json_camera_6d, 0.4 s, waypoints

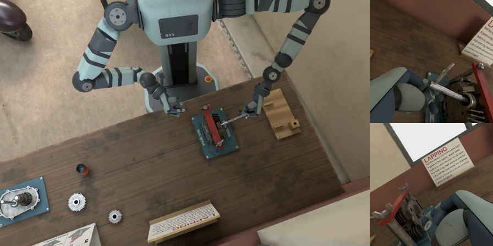R 1 -57 1315, 98 20 9, -16 94 -29, 0, tips 17 37 67, 15 40 104, 5 37 62, -8 34 55. L 225 -34 1287, -90 39 21, -43 -87 -25, 0, tips 13 -52 97, 19 -37 103, 4 -26 96, -9 -37 46. Base. Camera 1335, -2 -31 -95
{"right": {"position": [0.001, -0.057, 1.315], "rotation": [0.143, -0.264, -0.954, -0.162, 0.944, -0.286], "gripper": 0.000, "thumb": [0.017, 0.037, 0.067], "index": [0.015, 0.040, 0.104], "middle": [0.005, 0.037, 0.062], "ring": [-0.008, 0.034, 0.055]}, "left": {"position": [0.225, -0.034, 1.287], "rotation": [-0.082, 0.318, -0.945, -0.430, -0.867, -0.254], "gripper": 0.000, "thumb": [0.013, -0.052, 0.097], "index": [0.019, -0.037, 0.103], "middle": [0.004, -0.026, 0.096], "ring": [-0.009, -0.037, 0.046]}, "base": [0.000, 0.000, 0.000]}

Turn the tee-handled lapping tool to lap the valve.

{"right": {"position": [0.001, -0.057, 1.315], "rotation": [0.143, -0.264, -0.954, -0.162, 0.945, -0.285], "gripper": 0.000, "thumb": [0.018, 0.037, 0.068], "index": [0.015, 0.040, 0.104], "middle": [0.005, 0.037, 0.062], "ring": [-0.008, 0.034, 0.055]}, "left": {"position": [0.226, -0.039, 1.278], "rotation": [0.298, 0.882, -0.365, -0.323, -0.267, -0.908], "gripper": 0.000, "thumb": [0.019, -0.073, 0.079], "index": [0.014, -0.021, 0.093], "middle": [0.003, -0.023, 0.094], "ring": [-0.009, -0.036, 0.047]}, "base": [0.000, 0.000, 0.000]}
